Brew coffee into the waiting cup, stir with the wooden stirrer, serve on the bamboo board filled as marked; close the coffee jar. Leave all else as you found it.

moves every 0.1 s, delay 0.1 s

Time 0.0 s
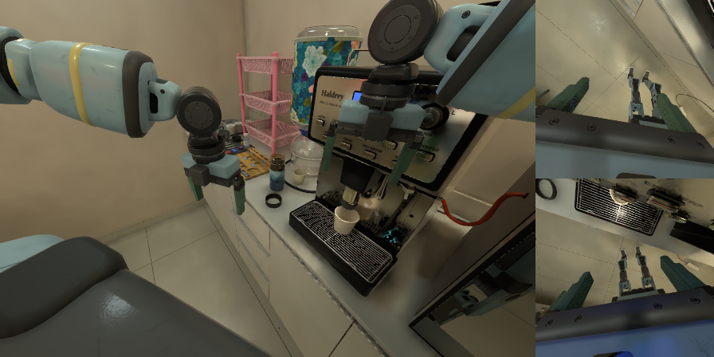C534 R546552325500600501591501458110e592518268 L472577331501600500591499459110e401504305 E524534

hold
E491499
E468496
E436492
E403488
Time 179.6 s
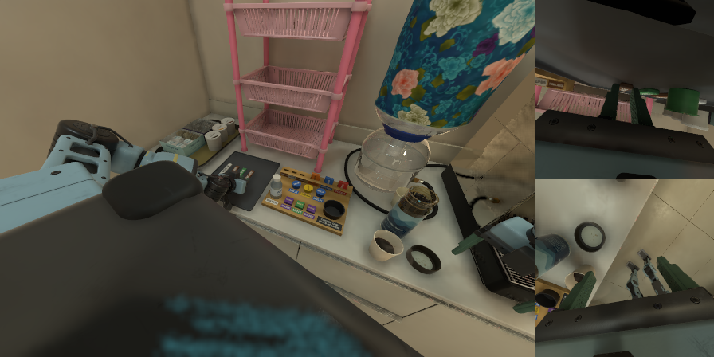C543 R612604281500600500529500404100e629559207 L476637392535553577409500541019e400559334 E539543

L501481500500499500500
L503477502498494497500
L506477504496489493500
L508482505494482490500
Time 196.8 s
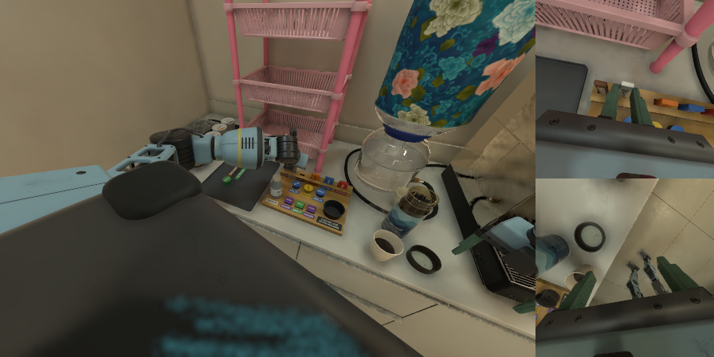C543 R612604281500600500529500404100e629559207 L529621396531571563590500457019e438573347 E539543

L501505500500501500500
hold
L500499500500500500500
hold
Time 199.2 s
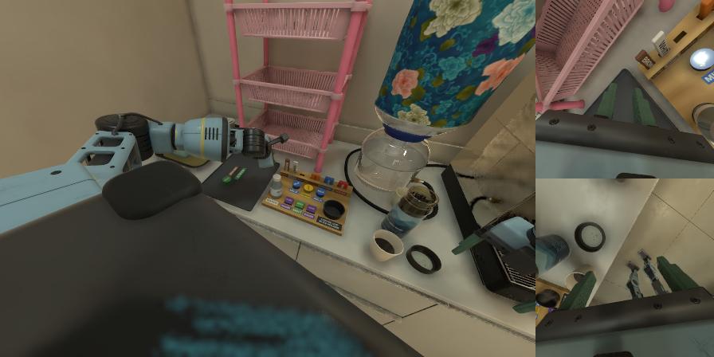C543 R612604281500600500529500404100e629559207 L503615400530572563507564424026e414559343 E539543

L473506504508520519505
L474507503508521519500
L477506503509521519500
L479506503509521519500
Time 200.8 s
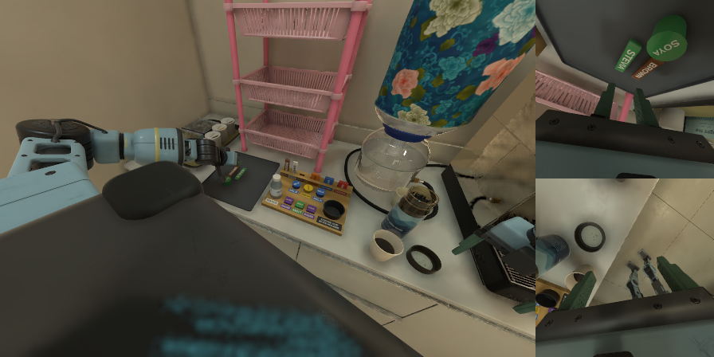C543 R612604281500600500529500404100e629559207 L464626405529571564405511530031e392555328 E539543

L490503501504508508500
L496502501
L499501500500501501500
hold
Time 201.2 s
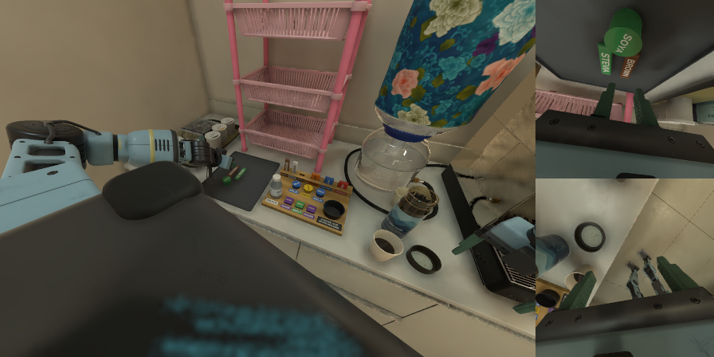C543 R612604281500600500529500404100e629559207 L460627406529571565409500541031e391555327 E539543

hold
L500510499
L500520497
L500523498
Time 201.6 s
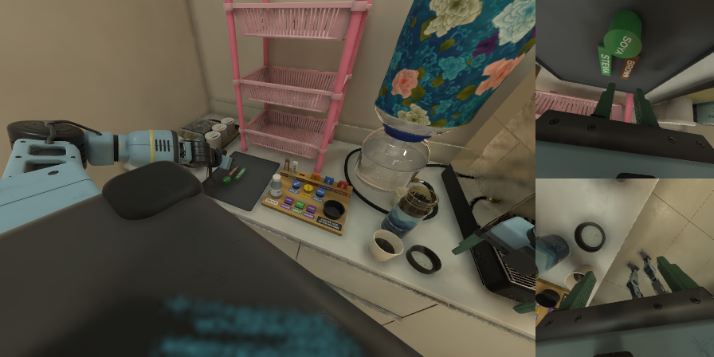C543 R612604281500600500529500404100e629559207 L460632405529571564409500541031e392556328 E539543

L500520500
L500512499
L499504499500500500497
hold
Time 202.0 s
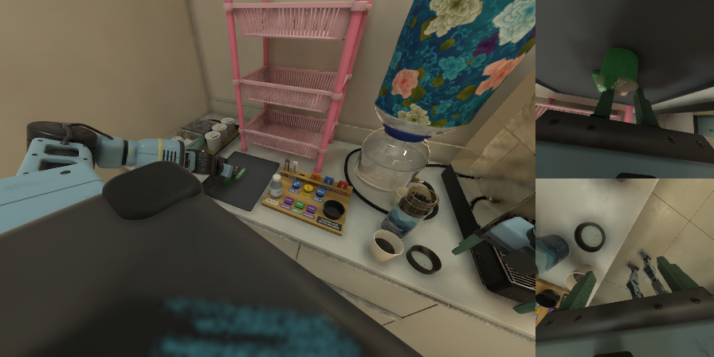C543 R612604281500600500529500404100e629559207 L460637405529571564409500541031e394557329 E539543

hold
L500500500500500500497
hold
L500500500500500500497
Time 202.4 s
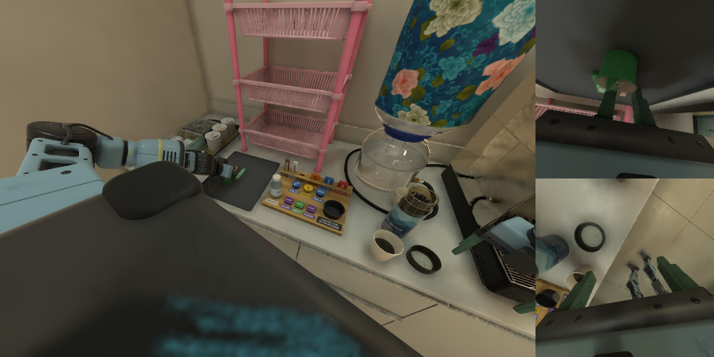C543 R612604281500600500529500404100e629559207 L460637405529571564409500541025e394557329 E539543

hold
L500500500500500500497
hold
L500500500500500500497
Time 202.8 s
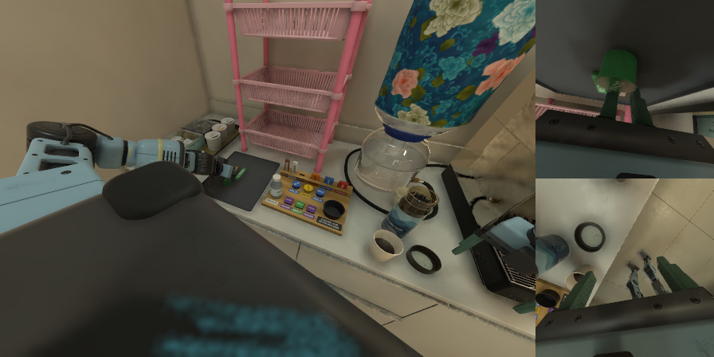C543 R612604281500600500529500404100e629559207 L460637405529571564409500541020e394557329 E539543

hold
hold
L500498500
L500490500
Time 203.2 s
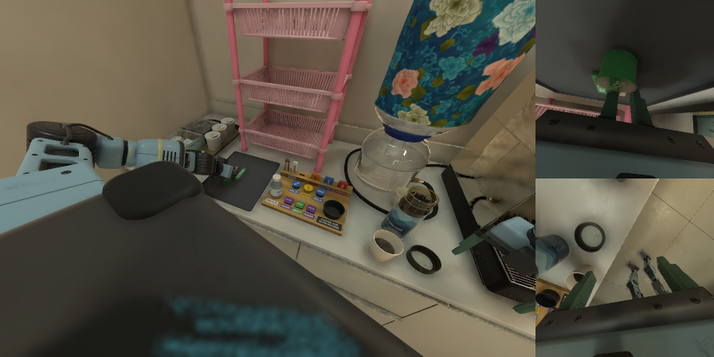C543 R612604281500600500529500404100e629559207 L460637405529571564409500541019e394557329 E539543

L501481501500499500500
L506475500499495497500
L513473499498489493500
L520477499496482488500
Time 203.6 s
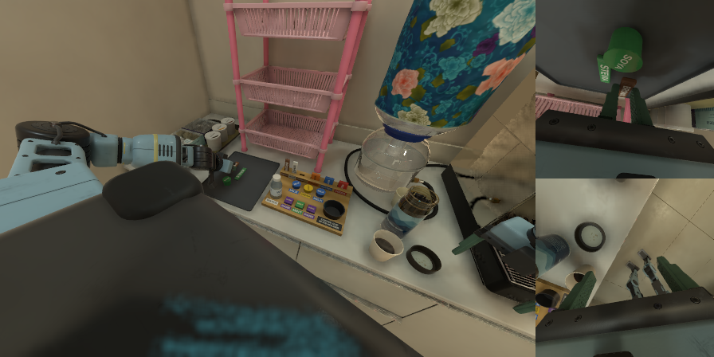C543 R612604281500600500529500404100e629559207 L463627405527570566406506533019e392556328 E539543

L525481499495477485500
L527483498494475484500e517498515
L528483497494474483500e519497516
L527483498495474483500e522498517
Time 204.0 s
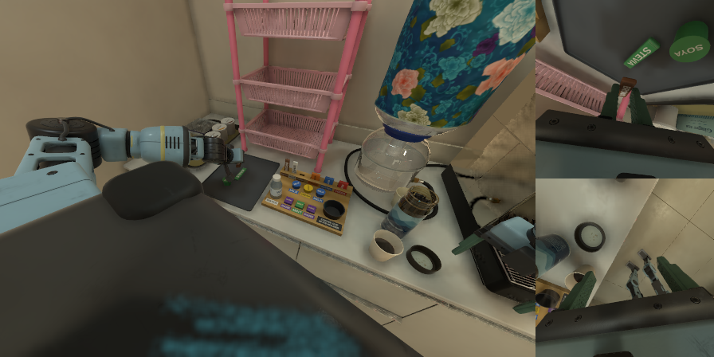C543 R612604281500600500529500404100e629559207 L475619404520571568405531495019e399555334 E539543

L527485497494475484500
L527484498494475484500
L527484498494474484500
L528486497494474484500
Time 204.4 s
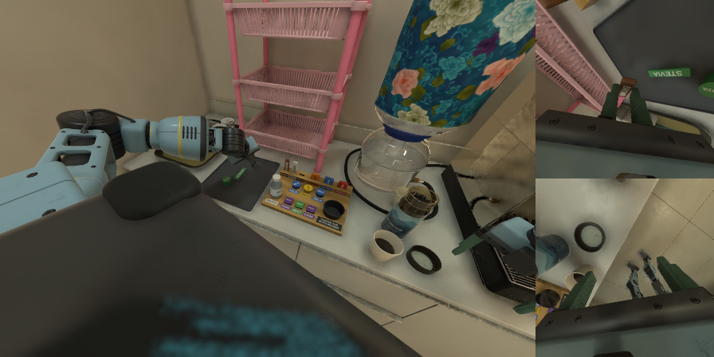C543 R612604281500600500529500404100e629559207 L486612402511574567425550457019e410555341 E539543

L528486497495475483500
L527486496495475483500
L527486496494474484500
L528486497494475484500
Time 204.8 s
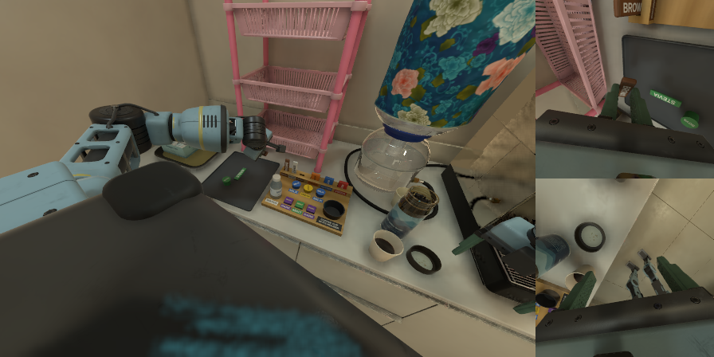C543 R612604281500600500529500404100e629559207 L497606401505577564456559432019e423554346 E539543

L528487497495475483500e529496509
L528487496495474483500e529495507
L528487496494475484500
L528488496494475483500
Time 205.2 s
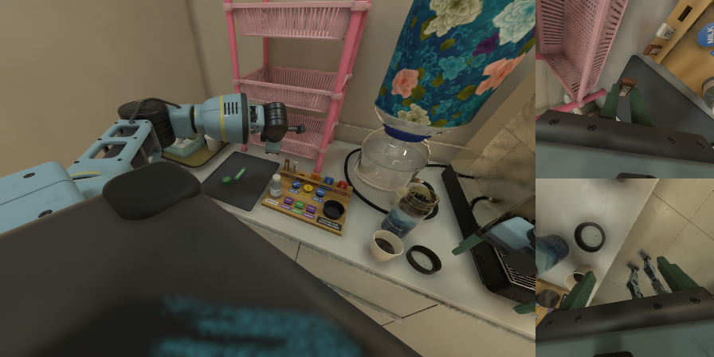C543 R612604281500600500529500404100e629559207 L511599399502582557507556418019e436553350 E539543

L528490496494475483500
L529488496495475484500
L529488496495475484500
L528489496494475483500
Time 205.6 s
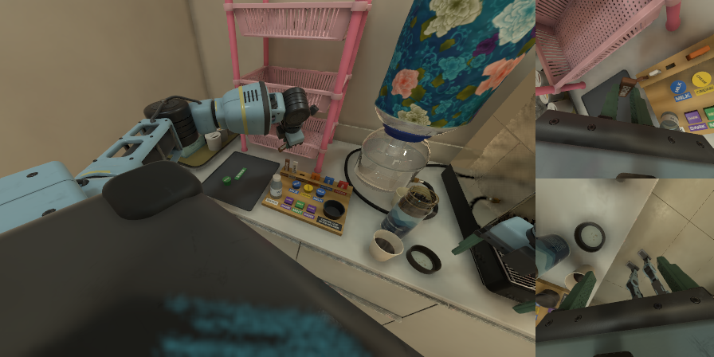C543 R612604281500600500529500404100e629559207 L523595398502586550545544423019e449554351 E539543

L527491496494475483500e525498500
L525495497495475484500
L522501497495476484500
L519514497496483489500
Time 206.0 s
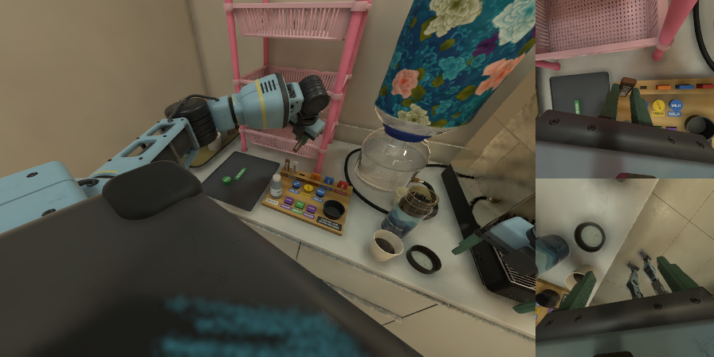C543 R612604281500600500529500404100e629559207 L534592396506590543580521444019e459555351 E539543

L515527498498491494500
L508537499
L503541500
L500538500e499514498
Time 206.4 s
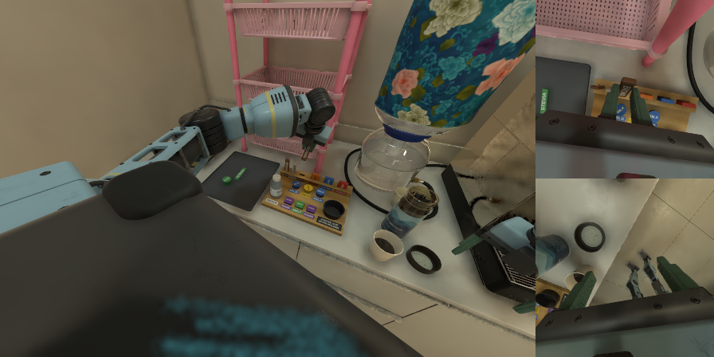C543 R612604281500600500529500404100e629559207 L539607395508591541588513455019e462562350 E539543

L500531500
L500517500
hold
hold
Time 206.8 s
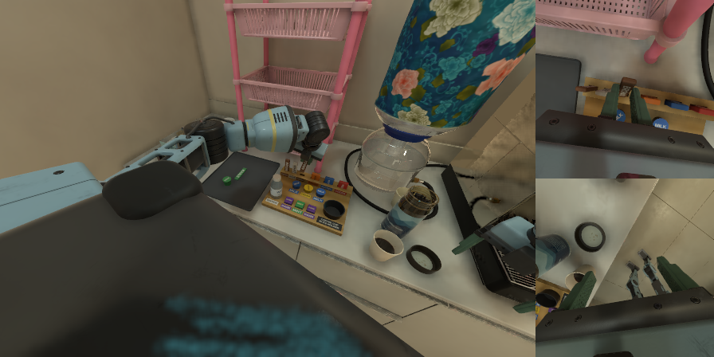C543 R612604281500600500529500404100e629559207 L540616395508591542588513454019e462565349 E539543

L499500500
hold
hold
L501504499
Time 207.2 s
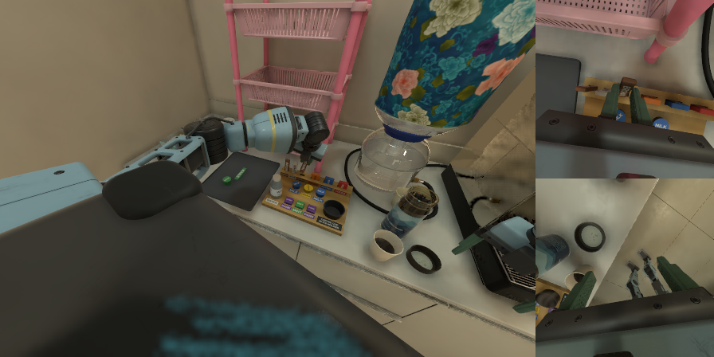C543 R612604281500600500529500404100e629559207 L539616395508591542588513454019e462565349 E539543

L501509499
L501509499
L501505500500500499500
L503502501
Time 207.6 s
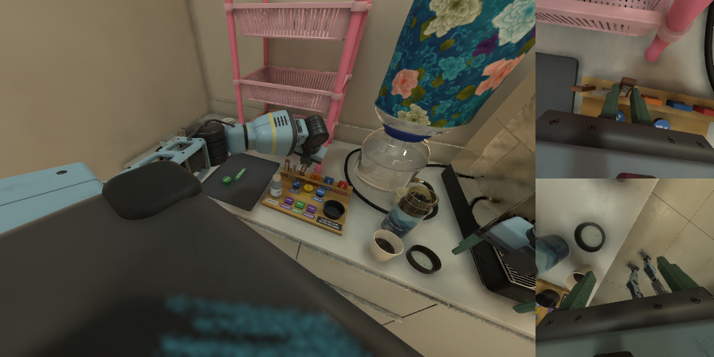C543 R612604281500600500529500404100e629559207 L540619395509591541588512454019e462567349 E539543

L505501501
L504501500
L500502499501500499500
L496503497506500494500
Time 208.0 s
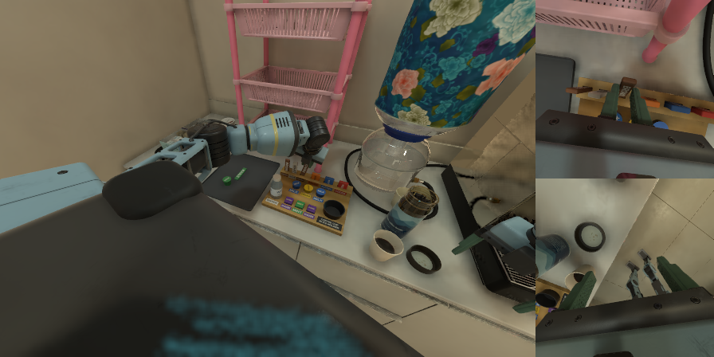C543 R612604281500600500529500404100e629559207 L541620395509590542588512454019e463567349 E539543

L493504495510500489500
L493504495512500486500
L494504495512500486500
L495506495511500488500
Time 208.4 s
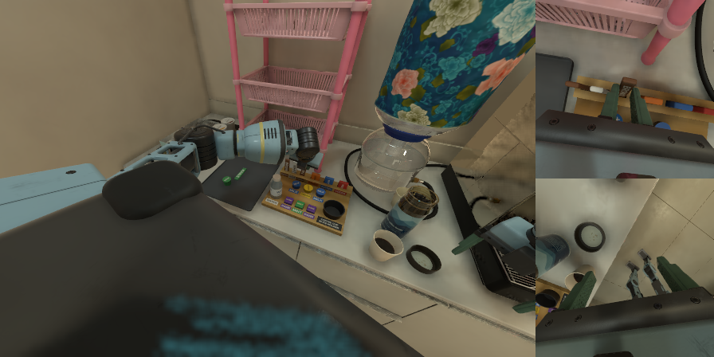C543 R612604281500600500529500404100e629559207 L538622393525578557590503456019e449572349 E539543

L497508496509500491500
L499509498505500495500
L500508499501500498500
hold
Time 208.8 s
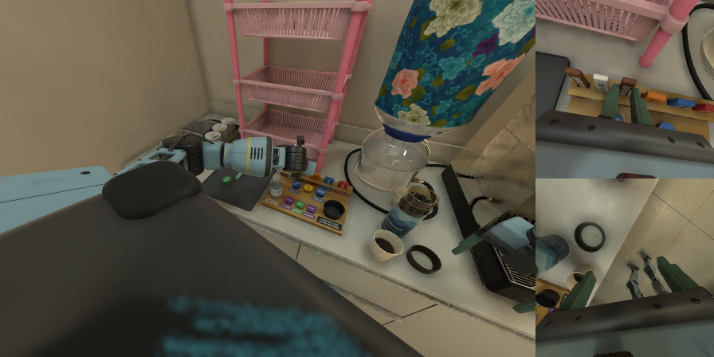C543 R612604281500600500529500404100e629559207 L537625392531571563590499456019e445576347 E539543

L500501500
hold
hold
L500500500500500500507
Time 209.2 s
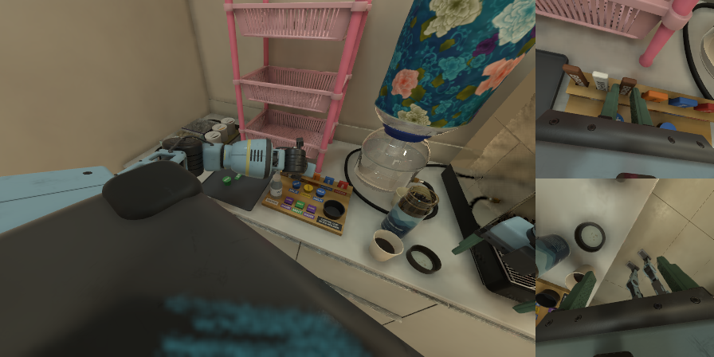C543 R612604281500600500529500404100e629559207 L537625392532571563590499456019e445576347 E539543

hold
hold
hold
L500492500e499493502
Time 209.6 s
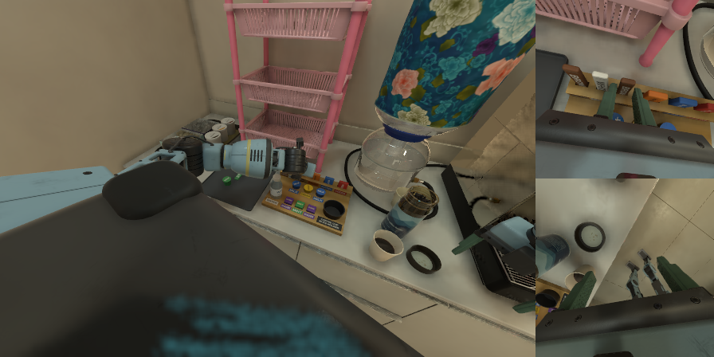C543 R612604281500600500529500404100e629559207 L537625392532571563590499456026e445576347 E539543

L500478500e498487504
L498469496498501501540e497484504
L496468487495502503540
L493469474492503506540
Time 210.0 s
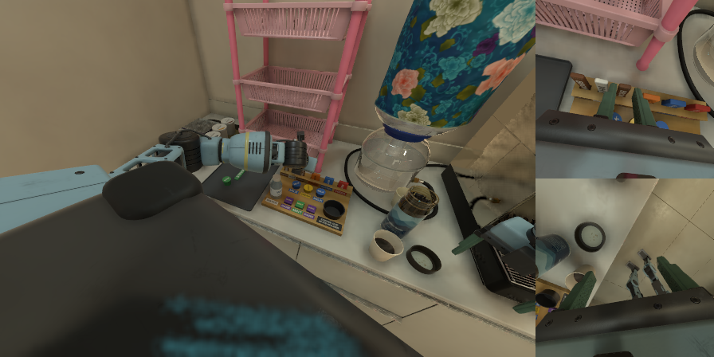C543 R612604281500600500529500404100e629559207 L536613389531574560589499455046e443569349 E539543

L489474461487504509540
L487478453484504510540
L486483448484504510500e500485503
L485490446484505511500e502488502
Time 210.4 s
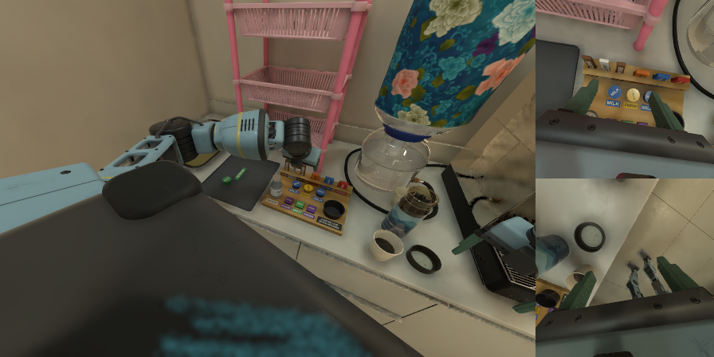C543 R612604281500600500529500404100e629559207 L531603369524588541586501449100e442563350 E539543

L484497445482505512500e505493501
L485501445481506513500
L484506445480506513500
L486508451482505511500
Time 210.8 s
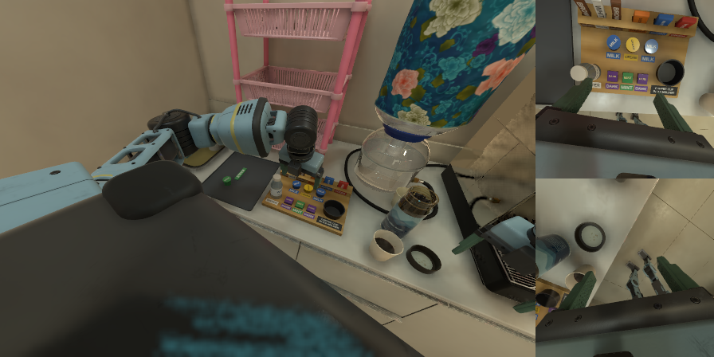C543 R612604281500600500529500404100e629559208 L525603348511598518581502442100e444561351 E539543

L489507463486504509500
L493505477491502506500
hold
L500501498
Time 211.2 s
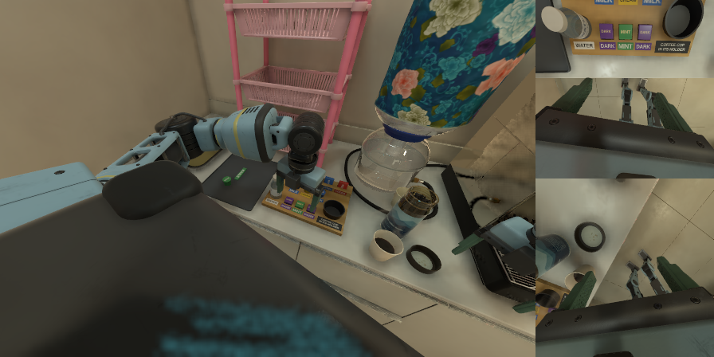C543 R612604281500600500529500404100e629559207 L521606335500600500578500438100e447563350 E539543

hold
hold
B501498499
B503493496
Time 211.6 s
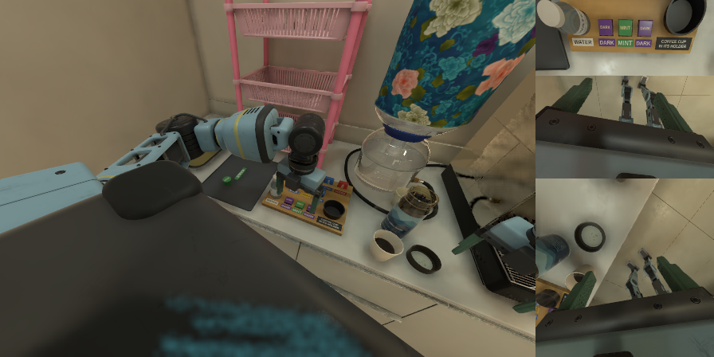C543 R612604281500600500529500404100e630559207 L521606334500600500579500438100e447563350 E539543

B507485493
B510477490
B513472487
B514470485
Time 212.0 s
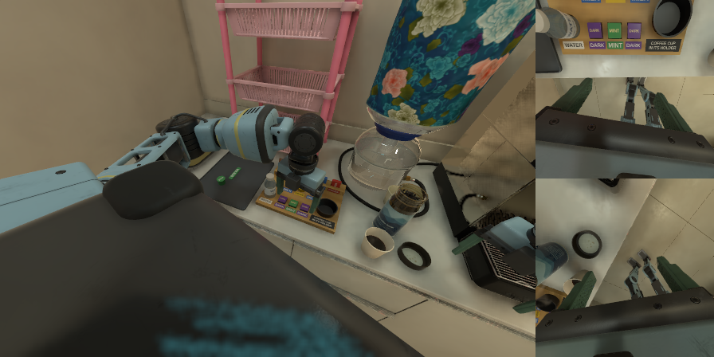C543 R612604281500600500529500404100e629559207 L521606334500600500579500438100e447563350 E539543

B514469485
B513471486
B511475488
B508481490
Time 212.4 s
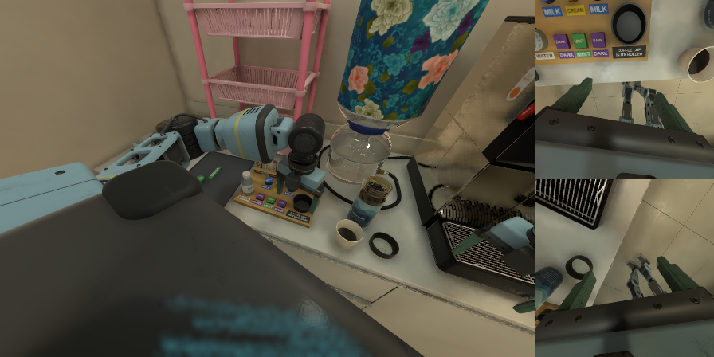C543 R612604281500600500529500404100e629559208 L520606334500600500579500438100e446563350 E538543

B505488494
hold
hold
hold
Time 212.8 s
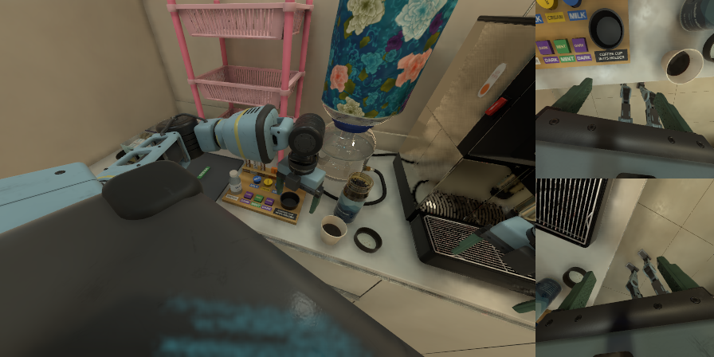C543 R612604281500600500529500404100e629559208 L520606334500600500579500438100e446563350 E538543

hold
hold
hold
hold
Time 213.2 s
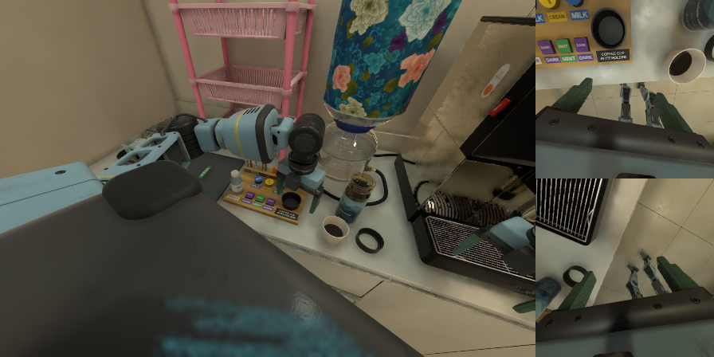C543 R612604281500600500529500404100e629559207 L521606334500600500579500438100e446563350 E539543

hold
E497501
E479505
E450512
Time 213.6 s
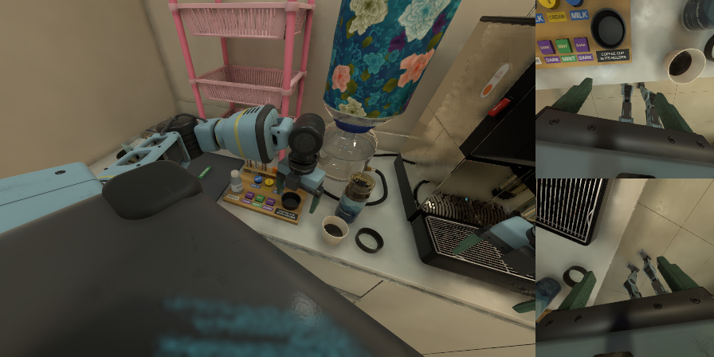C543 R611604284500600500531500405100e630559210 L518606335500600500580500440100e444563349 E537543

E424518
E415520
E429517
hold
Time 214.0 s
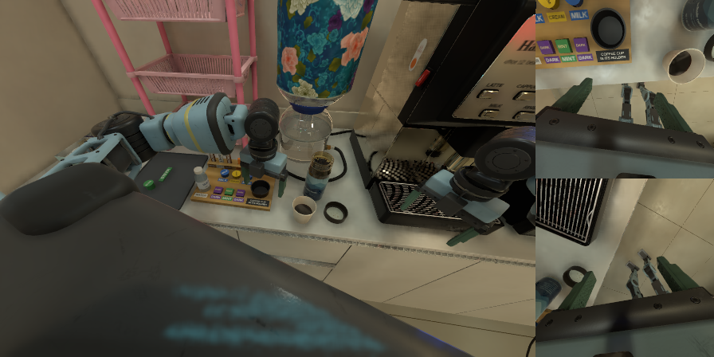C547 R591603314500600500557500418100e630558249 L487604336500600500594500465100e412562329 E521547

hold
hold
hold
hold
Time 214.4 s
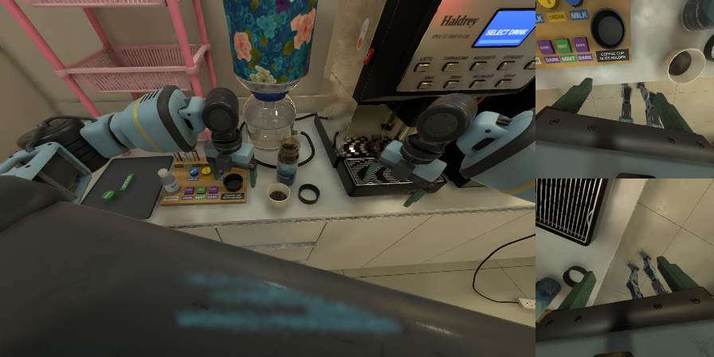C549 R582602323500600500565500424100e627557262 L476604335500600500597500475100e402561319 E515549

hold
hold
L514502502500500500497
L530504503500499500500
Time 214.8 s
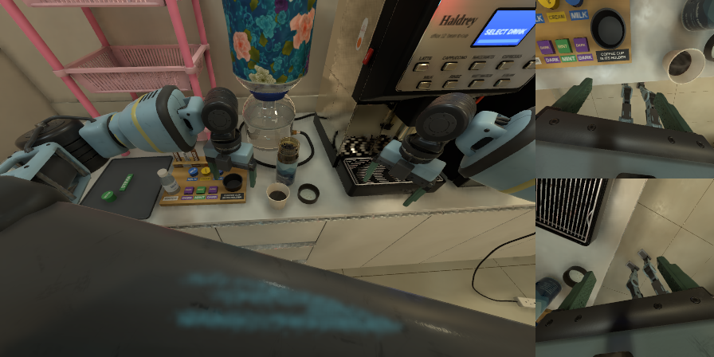C549 R582602323500600500565500424100e627557263 L479604335500600500597500475100e405561320 E515549

L542508505
L548512506501499500497
L549516505501498500500
L545516505
